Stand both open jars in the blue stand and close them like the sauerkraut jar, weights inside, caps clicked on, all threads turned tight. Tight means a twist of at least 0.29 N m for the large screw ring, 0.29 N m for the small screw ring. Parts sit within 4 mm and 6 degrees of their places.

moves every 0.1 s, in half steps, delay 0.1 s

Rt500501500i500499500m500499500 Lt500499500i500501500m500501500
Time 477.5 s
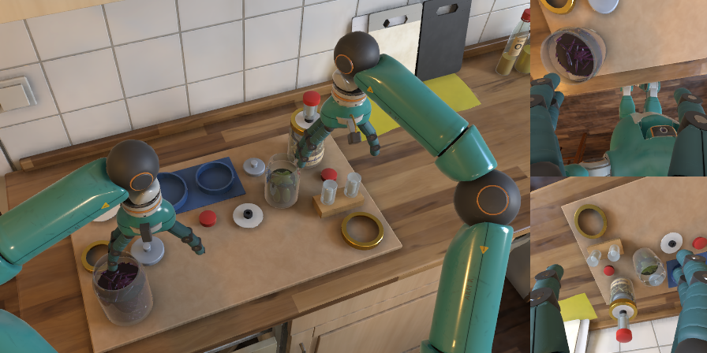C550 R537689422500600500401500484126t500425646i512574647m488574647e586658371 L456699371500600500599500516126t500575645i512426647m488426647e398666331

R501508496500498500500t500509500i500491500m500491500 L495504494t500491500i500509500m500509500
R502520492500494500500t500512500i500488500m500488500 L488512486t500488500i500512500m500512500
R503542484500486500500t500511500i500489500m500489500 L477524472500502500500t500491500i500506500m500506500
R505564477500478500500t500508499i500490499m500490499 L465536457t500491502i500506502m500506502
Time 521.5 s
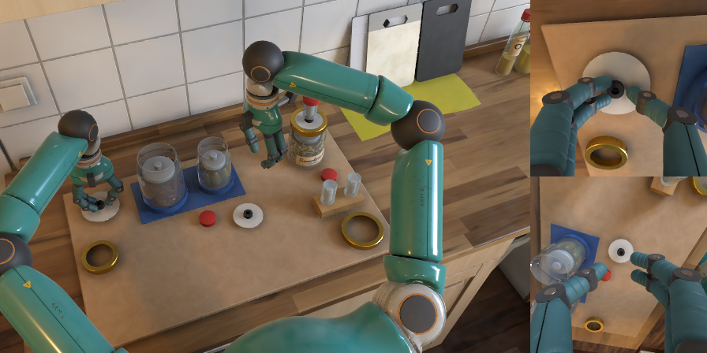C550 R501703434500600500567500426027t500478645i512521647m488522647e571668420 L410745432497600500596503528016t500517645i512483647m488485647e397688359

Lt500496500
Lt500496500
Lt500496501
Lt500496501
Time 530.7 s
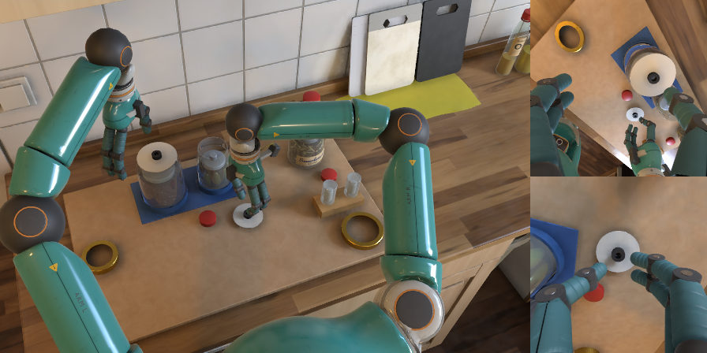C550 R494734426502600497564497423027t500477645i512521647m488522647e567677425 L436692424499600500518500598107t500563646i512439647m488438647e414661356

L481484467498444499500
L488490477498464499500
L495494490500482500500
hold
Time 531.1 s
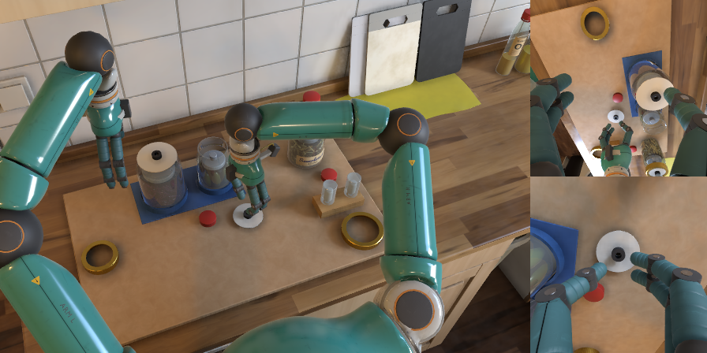C550 R494734427502600497564497423027t500477645i512521647m488522647e567677425 L433688417500600500481500598108t500563646i512439647m488438647e411659351

L500500500
hold
R500502500
R500514500
R500526500
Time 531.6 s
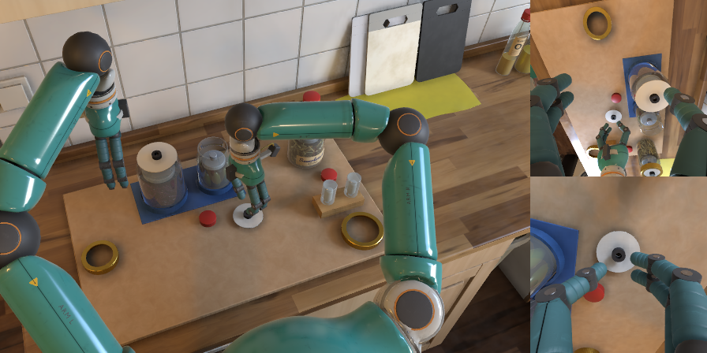C550 R494735427502600497564497423027t500477645i512521647m488522647e567678425 L433688417500600500481500598108t500563646i512439647m488438647e411659351

R500534500
R500534500
R500530500
R500524500
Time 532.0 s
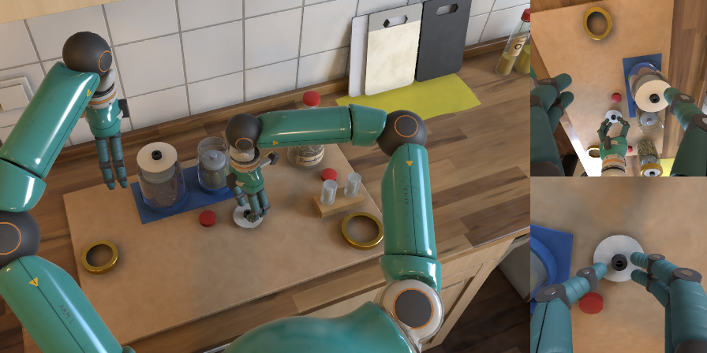C550 R494742427502600497564497423027t500477645i512521647m488522647e567681426 L433688417500600500481500598108t500563646i512439647m488438647e411659351

R498514499
R500504500
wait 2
Rt500504500i500495500m500495500
hold
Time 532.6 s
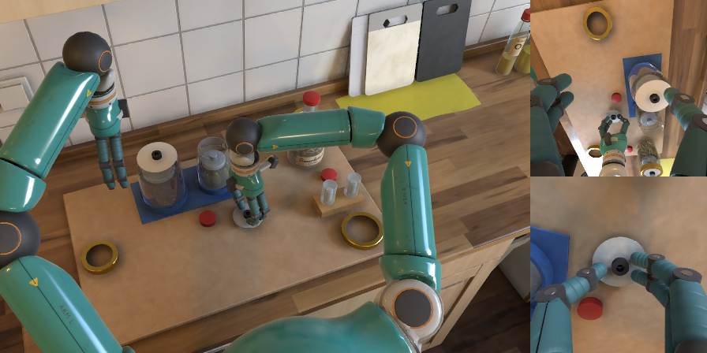C550 R494744427502600498564497423027t500478645i512521647m488522647e567682427 L433688417500600500481500598108t500563646i512439647m488438647e411659351

Rt500504500i500495500m500495500
Rt500504500i500495500m500494500
Rt500504501i500495500m500494500
R500502500i500498500m500499500
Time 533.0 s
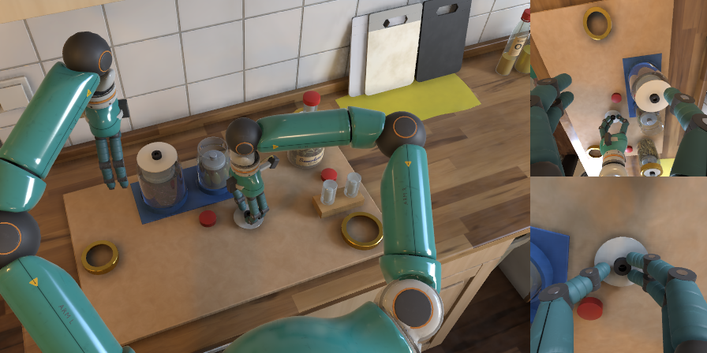C550 R494744427502600497564497423017t500483645i512516647m488517647e567682427 L433688417500600500481500598108t500563646i512439647m488438647e411659351

Rt500504500i500501499
Rt500501499i500498499m500497499
Rt500501499i500496499m500495498
hold
Ri500497500m500496499
Rt500502500
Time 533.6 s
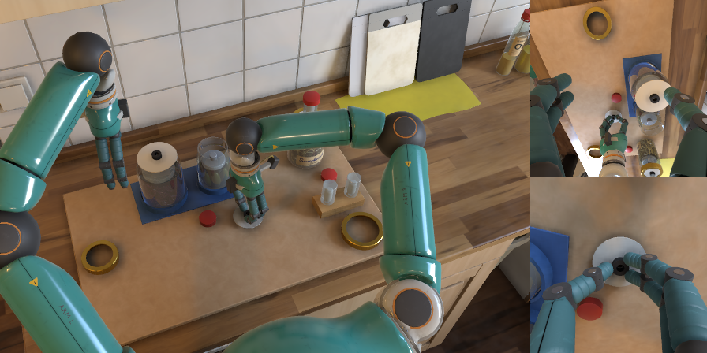C550 R494744427502600498564497423012t500485645i512513646m488514646e567682427 L433688417500600500481500598108t500563646i512439647m488438647e411659351

Ri500499500m500498500
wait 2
R500494500
R500484500
R497468501500494500500
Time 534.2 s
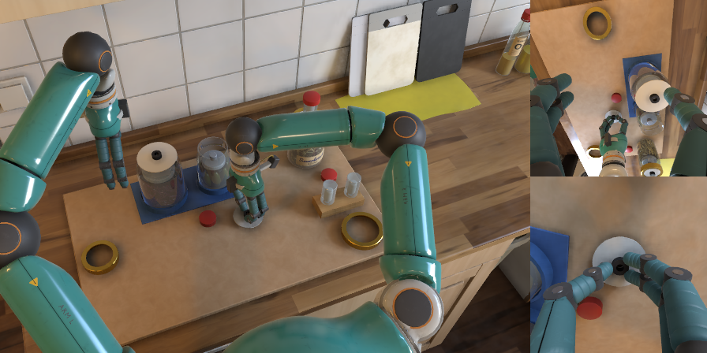C550 R494742427502600497564497423012t500485646i512513647m488514647e567681426 L433688417500600500481500598108t500563646i512439647m488438647e411659351

R492452504500486500500 L500500500
R485432508500478500500
R477418514500472500500e469468486
R467412519500470500500
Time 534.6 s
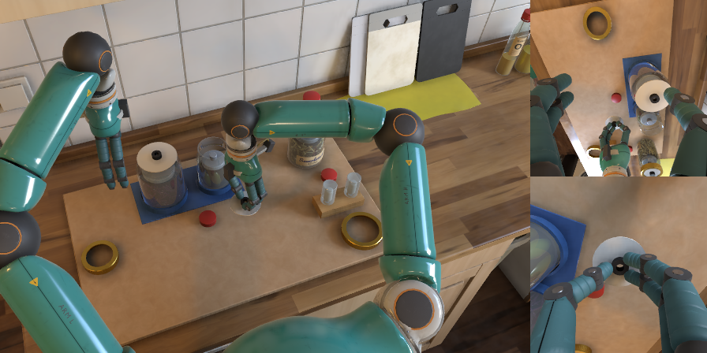C550 R491728428503600498575497434012t500485646i512513647m488514647e563676424 L433688417500600500481500598108t500563646i512439647m488438647e411659351

R460414525500470500500
R452422531500470500500
R445430535500470500500
R438452537500470500500
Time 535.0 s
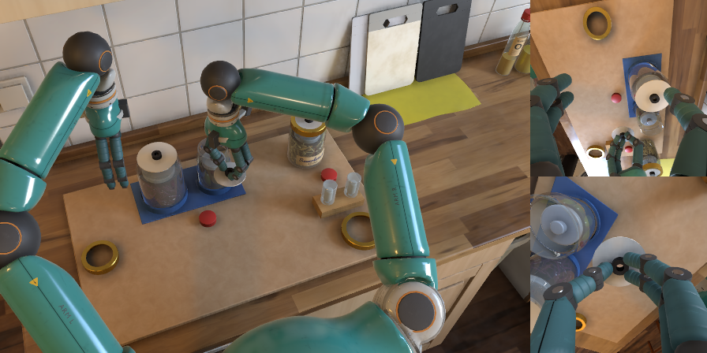C550 R481711435503600498588496452012t500485646i512513647m488514647e549672421 L433688417500600500481500598108t500563646i512439647m488438647e411659352

R435474538502472501500
R452500531502480501500
R473512519502488501500
R491512510502494501500
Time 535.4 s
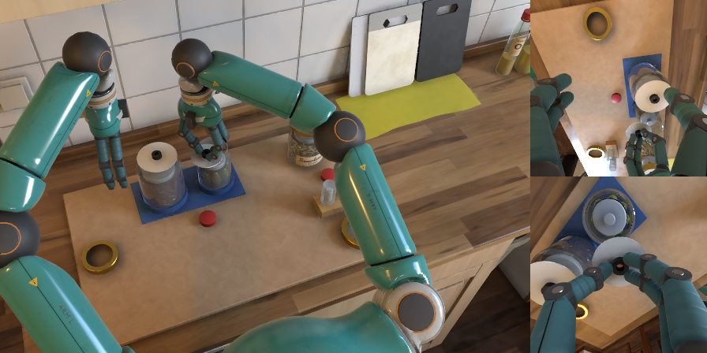C550 R470709441504600499594496467012t500485646i512513647m488514647e535673417 L433689417500600500481500598108t500563646i512439647m488438647e411659352

R497504503
hold
hold
R504502514
R508504528
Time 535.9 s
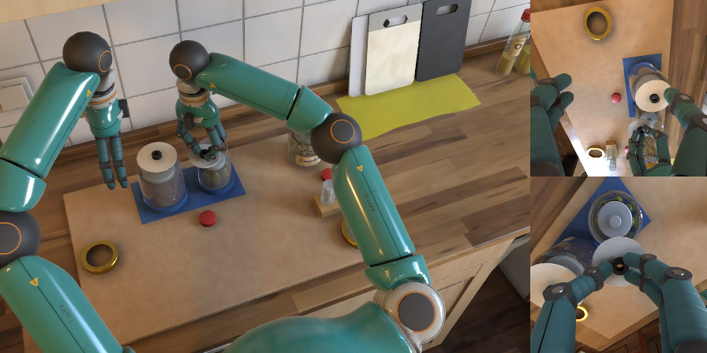C550 R470710443503600499595497468012t500485646i512513647m488514647e535674417 L433688417500600500481500598108t500563646i512439647m488438647e411659351

R511508539
R511510543
R509514537
R507514525
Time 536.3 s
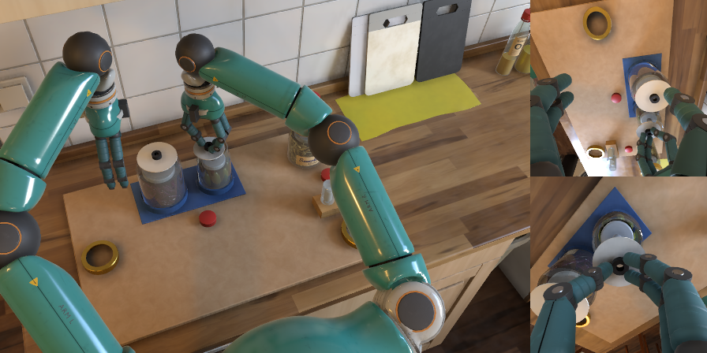C550 R472712450503600499595497468012t500485646i512513647m488514647e533676417 L433689417500600500481500598108t500563646i512439647m488438647e411659352

R504508514
hold
hold
hold
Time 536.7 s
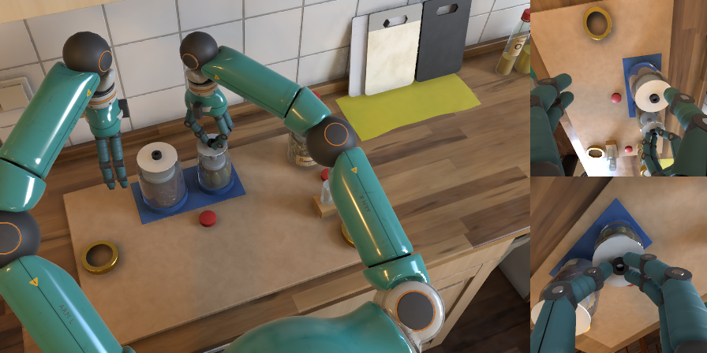C550 R473713453503600499595497468012t500485646i512513647m488514647e533677418 L433688417500600500481500598108t500563646i512439647m488438647e411659351

R500504500
R500508500
R500512500
R500510500
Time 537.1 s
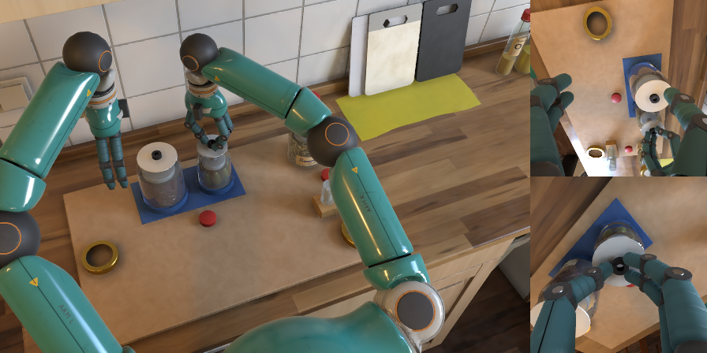C550 R473714453503600499595497468011t500485645i512514647m488514647e534677418 L433688417500600500481500598108t500563646i512439647m488438647e411659352

R500508500i500497499m500497499
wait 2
R500504500
R500500500
R500500500
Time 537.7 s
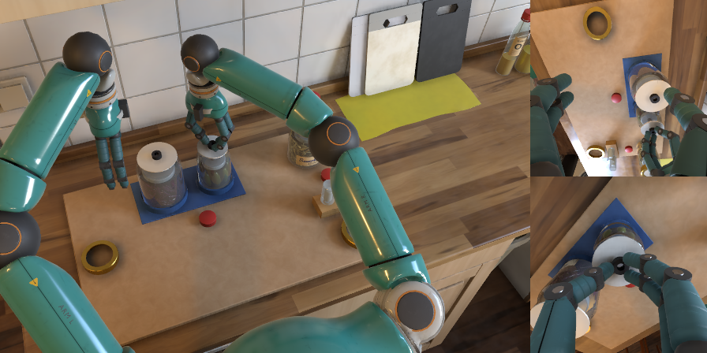C550 R473714453503600499595497468011t500486645i512513647m488513647e534677418 L433689417500600500481500598108t500563646i512439647m488438647e411659352

hold
R502504501
R502508501
hold
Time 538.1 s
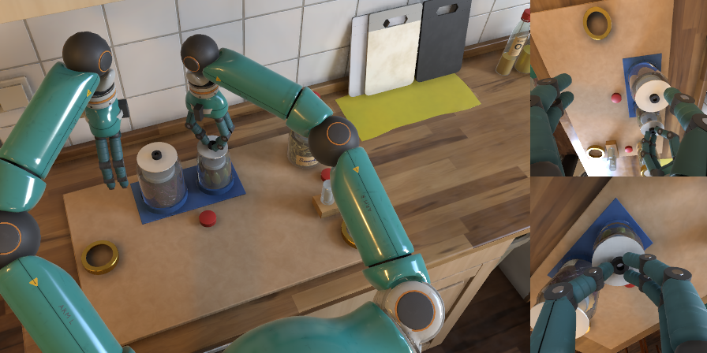C550 R473715453503600499595497468010t500485646i512512646m488513647e534678419 L433688417500600500481500598108t500563646i512439647m488438647e411659352

R500502500
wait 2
Ri500499500m500499500
Rt500500501i500499500m500500501
Rt500498500i500502500m500502500
Rt500497500i500503500m500503500
Rt500496500i500505500m500505500
Rt500495500i500507500m500507500
Ri500505500m500505500
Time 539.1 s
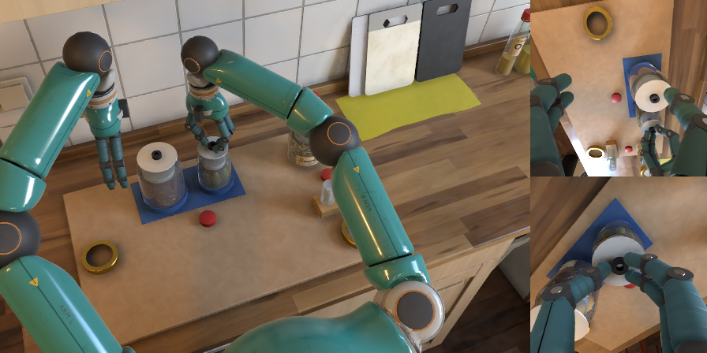C550 R473715453503600499595497468019t500481646i512517646m488517647e534678419 L433689417500600500481500598108t500563646i512439647m488438647e411659352

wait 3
Rt500499499
hold
Rt500500499
Rt500501500
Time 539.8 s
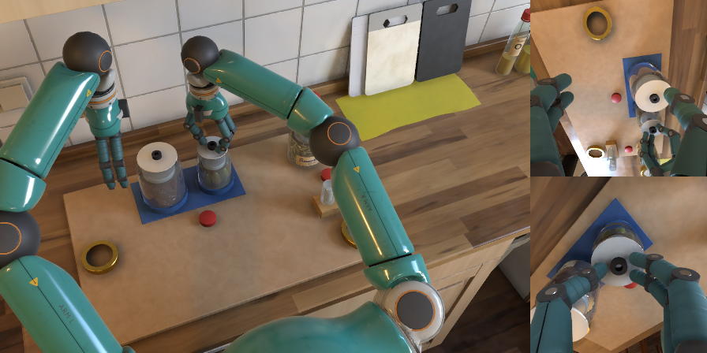C550 R473715453503600499595497468025t500478645i512520647m488520647e534678419 L433688417500600500481500598108t500563646i512439647m488438647e411659352

hold
R500492500 L495504496498494499500t500494500i500504500m500504500
R500480500 L487512489498484499500
R510464495 L472526476500468500500i500504500m500504500
R530454486499500502500 L453540462500448500500i500504500m500504500
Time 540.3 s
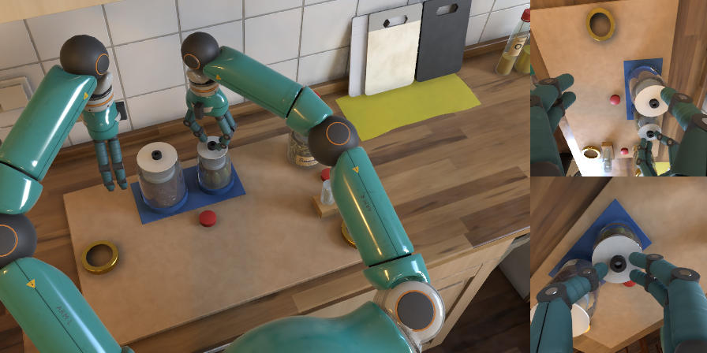C550 R474711452503600499595497468024t500479645i512520647m488520647e534676418 L430691415500600500469500595099t500558646i512442647m488441647e408660349

R553454479501500504500 L442550452500432500500i500504500m500504500e443514436
R571468474 L435556446500426500500t500503500m500504500
R571482476501500503500 L434558443500422500500t500499500m500502500e440536432
R550492482499500502500e566488504 L432560445500420500500m500502500
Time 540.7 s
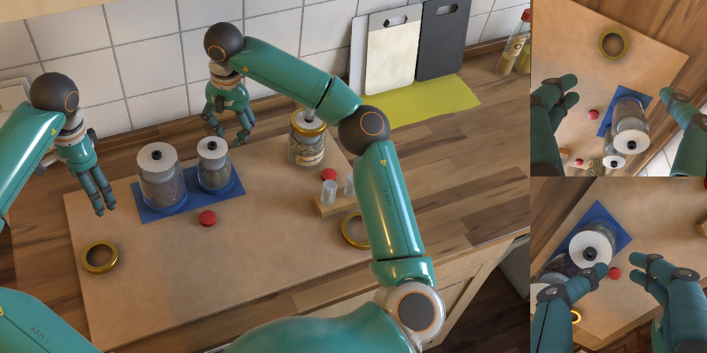C550 R489704447500600501595500468024t500479645i512520646m488520647e552671421 L414705402500600500419500559095t500558646i512446647m488445647e395665334

R526496490e535492501 L432560445498420499500i500501500e449546436
R510498495 L432558445498422499500t500498500i500502500m500502500e455548437
L432560445500422500500t500499500i500501500m500501500
L432560445500420500500t500497500i500502500m500502500
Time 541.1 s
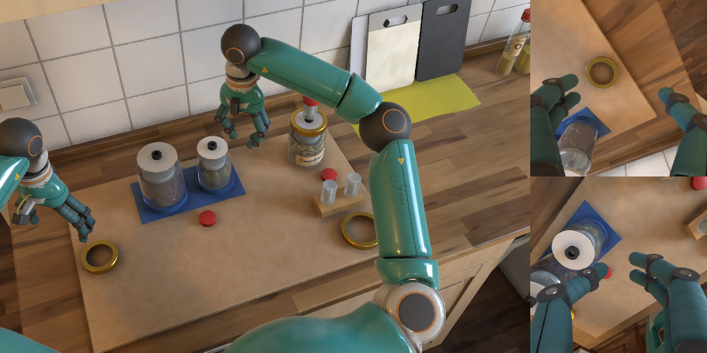C550 R491704446500600500595500468024t500479645i512520647m488520647e557670421 L401716391500600500401500511092t500556646i512447647m488447647e385675320

L434560445498422499500t500499500i500501500m500501500
L434560445498422499500i500499500m500499500
L434558445500422500500i500499500m500499500
L439552449500428500500
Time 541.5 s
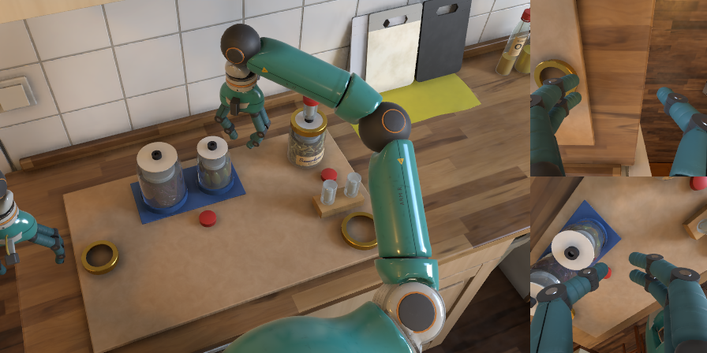C550 R491703446500600500595500468024t500479645i512520647m488520647e556670421 L384731378501600500415501448091t500555646i512447647m488447647e380684305

L450544459500440500500
L467530473500460500500
L481518486499478502500
L493506496
